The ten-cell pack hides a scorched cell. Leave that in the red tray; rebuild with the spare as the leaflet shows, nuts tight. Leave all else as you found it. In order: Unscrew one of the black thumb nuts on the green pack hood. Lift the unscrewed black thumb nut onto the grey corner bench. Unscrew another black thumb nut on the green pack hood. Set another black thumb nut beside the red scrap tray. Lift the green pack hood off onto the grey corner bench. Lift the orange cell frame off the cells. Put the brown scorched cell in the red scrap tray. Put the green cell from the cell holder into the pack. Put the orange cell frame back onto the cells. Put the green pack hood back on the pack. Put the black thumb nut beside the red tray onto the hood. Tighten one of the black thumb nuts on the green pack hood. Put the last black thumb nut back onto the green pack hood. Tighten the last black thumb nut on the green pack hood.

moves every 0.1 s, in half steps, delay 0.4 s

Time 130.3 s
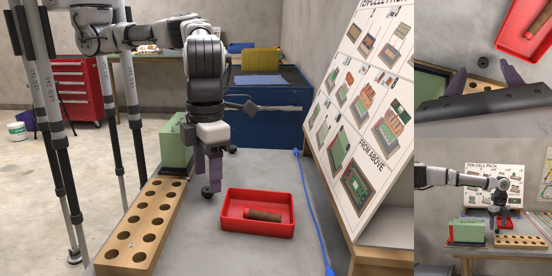C522 R499577375499600500539500408068e485509464

R500512500
hold
hold
hold
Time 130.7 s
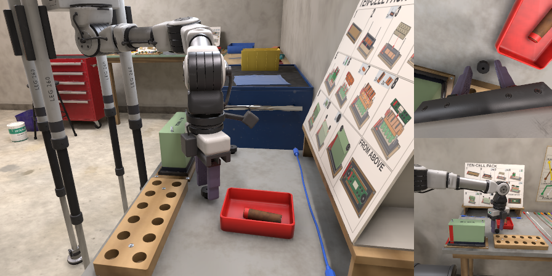C522 R499583375499600500539500408040e485512464

R500500500500498500485
R500500500
hold
hold
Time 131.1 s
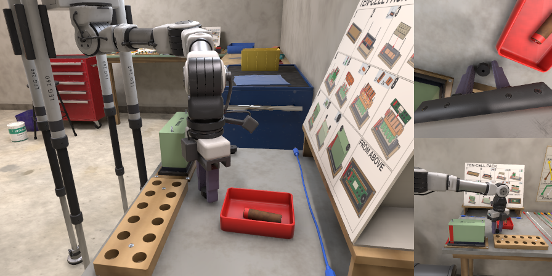C522 R499584375499600500539500408036e485514464

hold
hold
R500496500
R500482500
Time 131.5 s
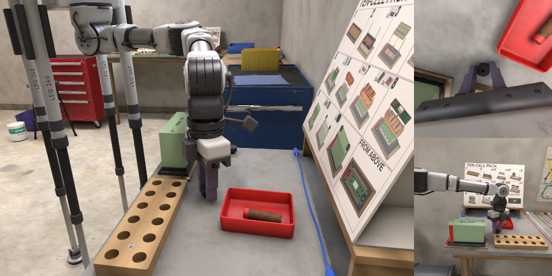C522 R499584375499600500540500408024e485514464

R500464500500498500500
R499434502500492500500
R496410505500486500500
R491396511500480500500
R484394518500478500500
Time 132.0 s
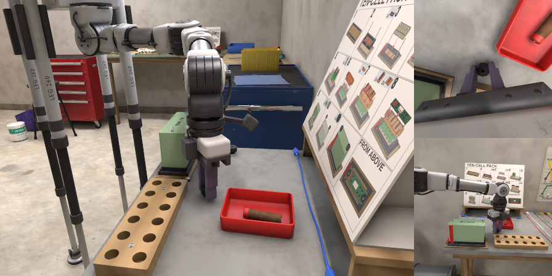C522 R498583375499600500540500408024e485513464

R475400529500478500500
R467408540500478500500
R454424556502476501500
R445446568502478501500
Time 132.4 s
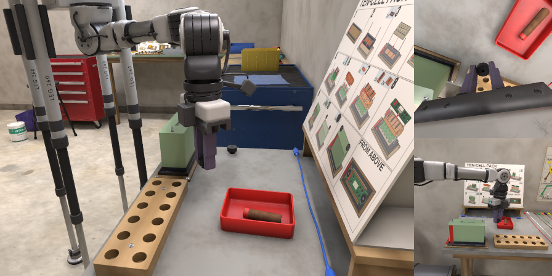C522 R498565376500600500549500413024e486504466

R442476572502482501500
R447500565502484501500
R465518542502488501500
R484526518
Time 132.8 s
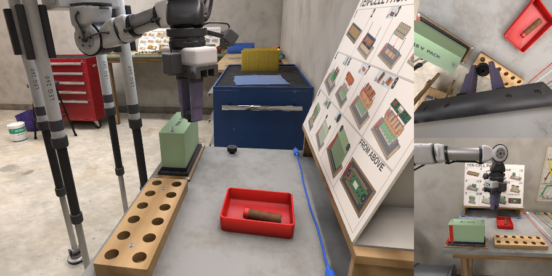C522 R490545385500600500563499423024e488492476

R494524505
R499516502
hold
hold
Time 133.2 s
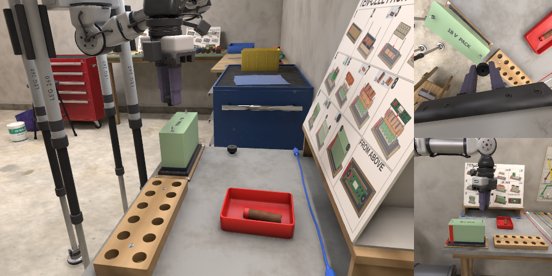C522 R480543398501600500572500431024e490487488

hold
R500510500
R502520501
R502528501
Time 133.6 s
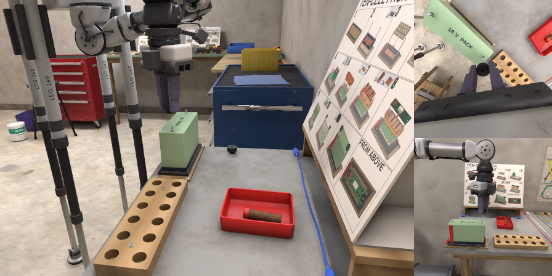C522 R479546399500600500572500431024e490489489

R502530501
R502526501500498500500
R502520501
R500516500
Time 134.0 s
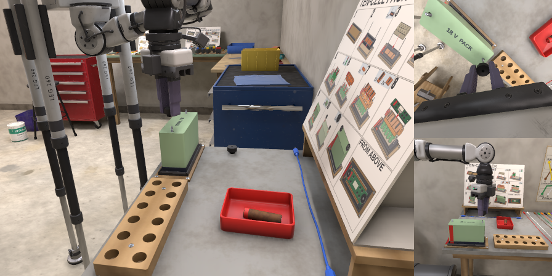C522 R479549399500600500572500431024e491490489

R500514500
R500512500
R500508500
hold
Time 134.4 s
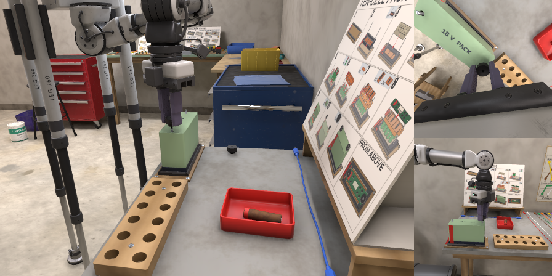C522 R480555399500600500573500432024e491492489

R500502500
hold
hold
R500502500500548500500
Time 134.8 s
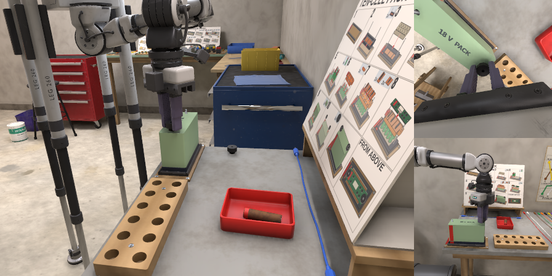C522 R480557399500600500573500432024e492493489

R500502500500596500500
R500502500500612500500e504526501
R500502500500614500500
R500502500500614500500
R500502500500614500500
R500502500500614500500
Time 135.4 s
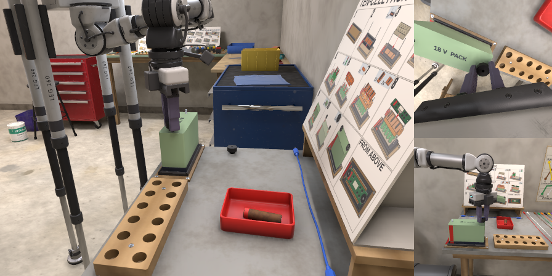C522 R480557399500600500536500407024e492495489

R499502502500614500500
R499502502500614500500
R500502500500614500500
R502502501500614500500
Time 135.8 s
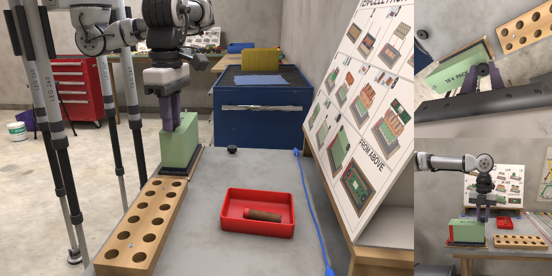C522 R480557399500600500453500412024e493499489

R502502501500614500500
R502502501500612500500
R502502501500612500500e503520500
R502502501501614498500
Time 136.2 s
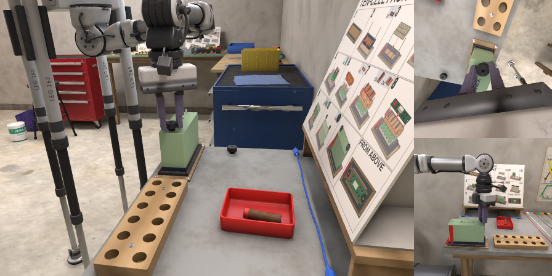C522 R479557399500600500403500477024e493502489

R502502501501614498500
R502502501500612500500
R502502501500612500500
R502502501500614500500
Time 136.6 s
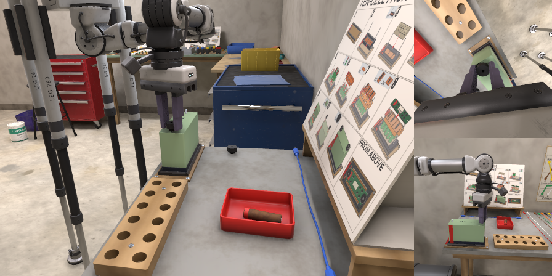C522 R479557399500600500419500558024e494505489

R502502501500614500500
R502502501500614500500
R503500500500614500500
R501500498500612500500
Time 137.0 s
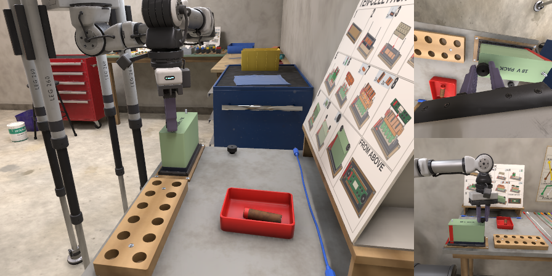C522 R479557399500600500490500599024e494506488

R500502500498612499500e500510497
R500502500498614499500
R501500498501606498500
R501500498500566500500
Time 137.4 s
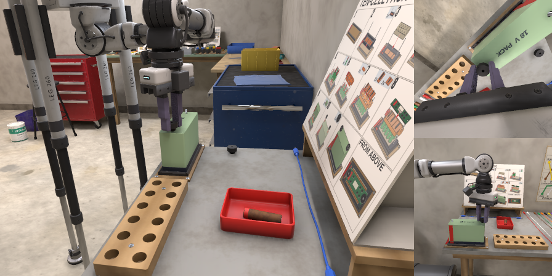C522 R480557399499600500568500573024e494508488

R501500498500524500500
hold
hold
R500500500498500499510
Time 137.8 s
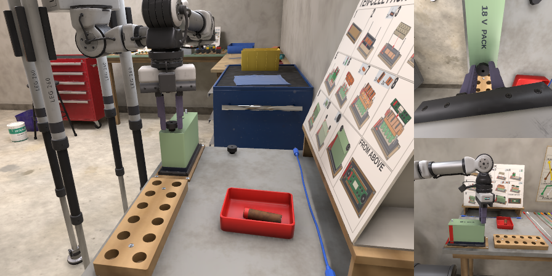C522 R480557399500600500600500504024e494509488

R500500500498500499509
hold
hold
hold
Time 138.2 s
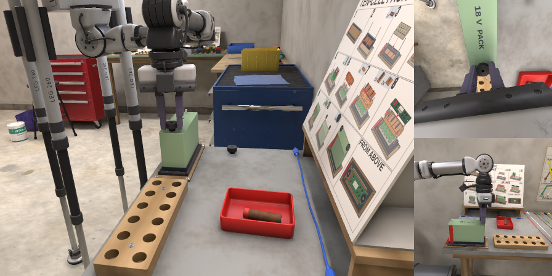C522 R480557399500600500600500499024e494509488

hold
R500500500500492500500
R500500500500452500500
R500500500500408500500
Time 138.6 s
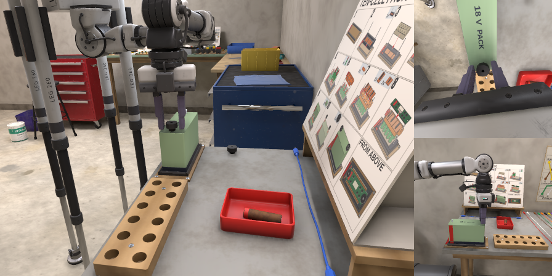C522 R480557399500600500600500499033e494509488

R500500500500388500500e500498497
R500500500500384500500
R500502500499384502500
R500502500499384502500
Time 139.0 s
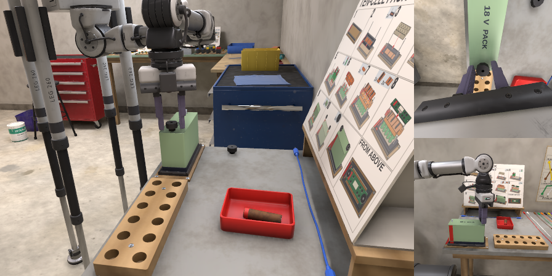C522 R480557399500600500597500523033e494509488

R500500500500384500500
R500498500500384500500
R500498500500384500500e500496500
R500500500500384500500
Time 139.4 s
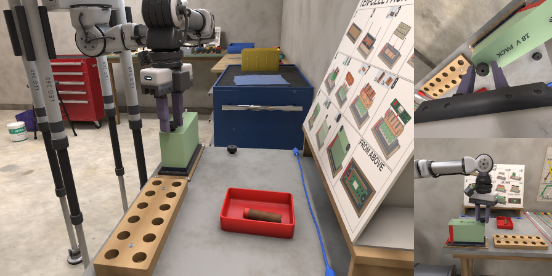C522 R480557399500600500545500589033e494508488

R500502500500386500500
R500500500500386500500
R500500500498384499500
R500500500498384499500
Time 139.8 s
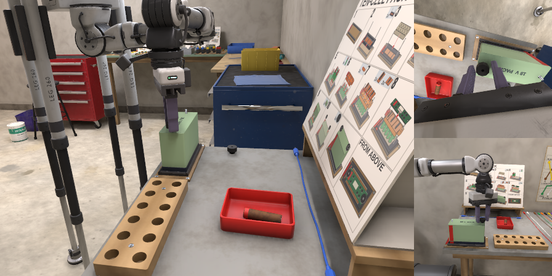C522 R480557399500600500461500592033e494506489

R500500500499384502500
R500500500499384502500
R500500500500384500500e498492499
R500500500500384500500
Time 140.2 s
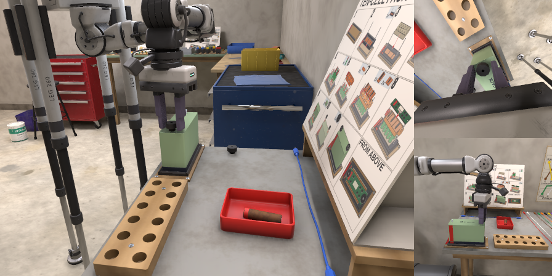C522 R480557399501600500404501530033e493504489

R500500500500384500500
R500498500500384500500
R500500500500384500500
R500500500500384500500
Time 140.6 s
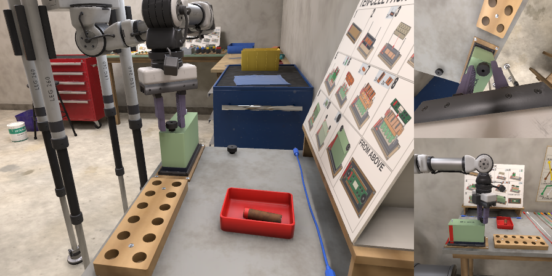C522 R480557399500600500416500446033e493502489

R500500500500386500500e497486500
R500500500500386500500
R500500500500384500500
R500500500500392500500
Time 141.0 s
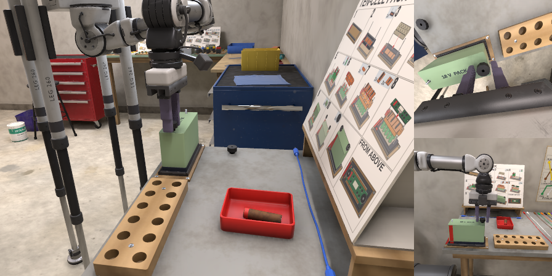C522 R480557399500600500487500401033e493498489

R500500500498432499500e499492502
R500500500500476500500
hold
R500500500500500500500
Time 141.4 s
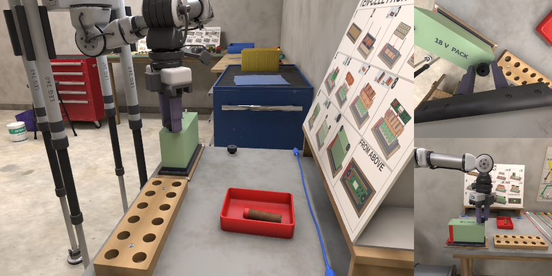C522 R480557399500600500567500426033e492495489

hold
hold
R500500500500500500488
hold
hold
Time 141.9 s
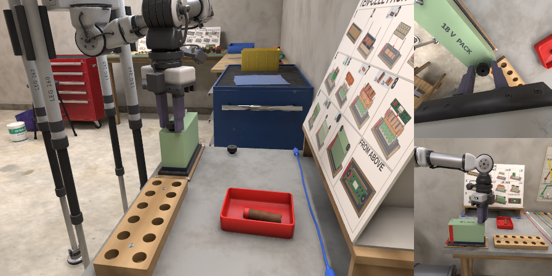C522 R480557399500600500581500441033e492494489

hold
R500500500500508500500
R500500500500550500500
R500500500500592500500
R500500500500612500500
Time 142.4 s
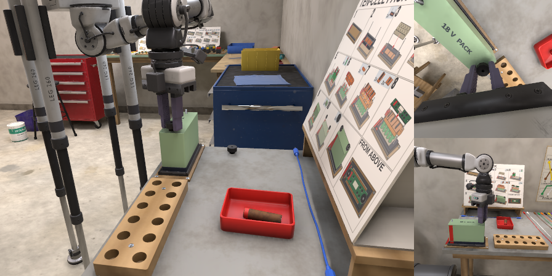C522 R480557399500600500581500441024e492494489

R500500500500616500500
R500500500500616500500
R500500500500616500500
R500500500501616498500e504524498
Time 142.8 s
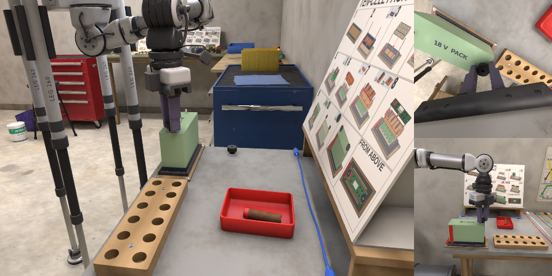C522 R480557399500600500546500411024e492495489

R500500500501616498500
R500500500500616500500
R500500500500616500500
R500500500500616500500
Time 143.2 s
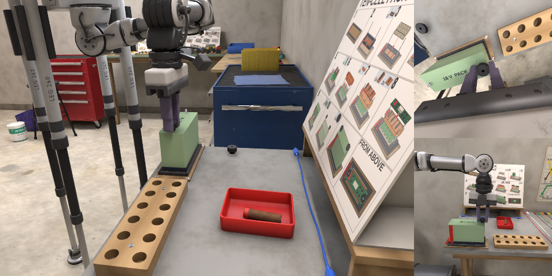C522 R480557399500600500461500408024e493498489

R500500500500616500500
R500500500500614500500
R500500500501614498500
R500500500501616498500
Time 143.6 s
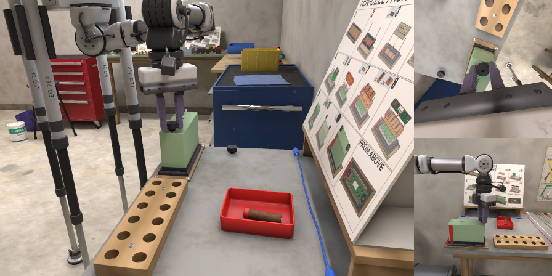C522 R480557399500600500404500470024e493502489

R500500500500616500500
R500500500500616500500
R500502500500616500500
R500502500500616500500e501518498
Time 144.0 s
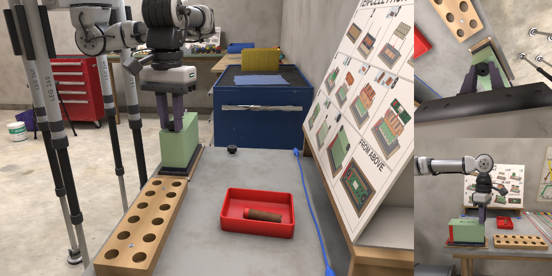C522 R479557399500600500415500553024e494504489

R500502500500616500500
R500502500500616500500
R500502500500616500500
R500502500500616500500
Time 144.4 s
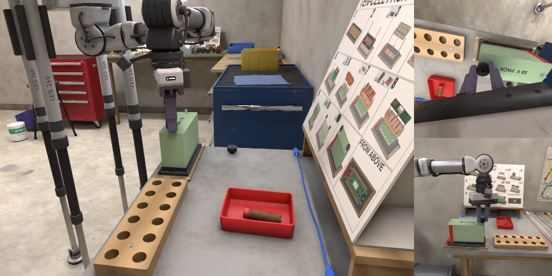C522 R479557399500600500486500599024e494506489

R500502500500616500500
R500502500500616500500
R500502500500608500500
R500502500500568500500
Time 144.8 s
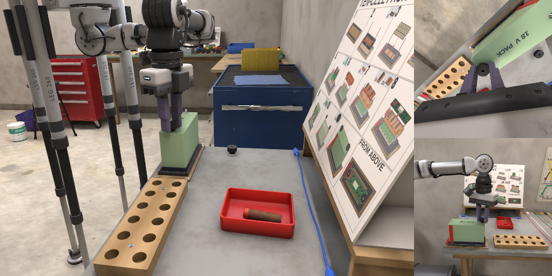C522 R479557399500600500567500574024e494508488

R500502500500524500500
R500502500500504500500
hold
R500502500500500500510
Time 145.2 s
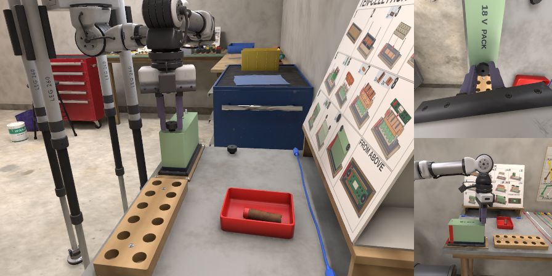C522 R479557399500600500600500503024e494509488

R500502500500500500509
hold
hold
hold
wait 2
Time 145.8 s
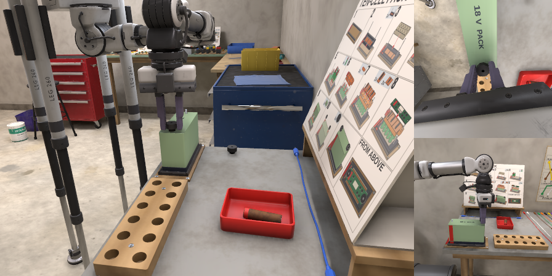C522 R479557399500600500600500498024e494509488

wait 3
R500498500500490500500
R500498500500450500500
R500500500500408500500e500500500
R500500500500388500500
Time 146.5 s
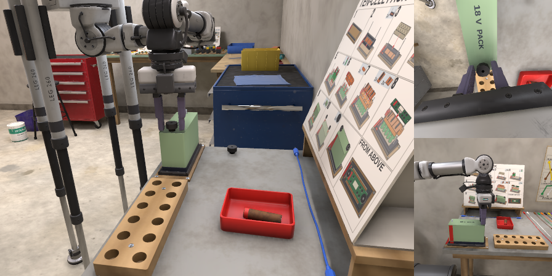C522 R479557399500600500600500498033e494509488

R500500500500386500500
R500500500500384500500
R500500500500384500500
R500500500500384500500
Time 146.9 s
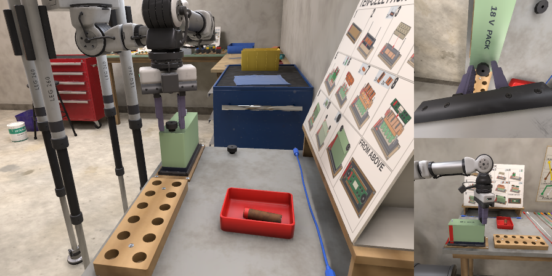C522 R479557399500600500594500534033e494509488

R500500500500384500500e500498500
R500500500500384500500
R500500500500384500500
R500500500500384500500
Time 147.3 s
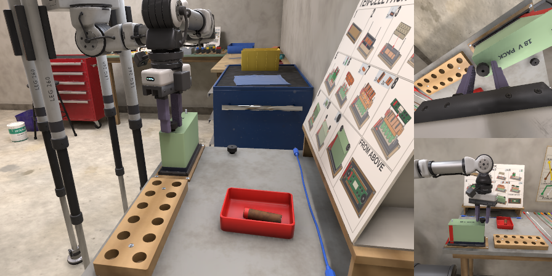C522 R479557399500600500535500594033e494507488

R500500500498386499500
R500500500498386499500
R500500500499384502500
R500500500499384502500
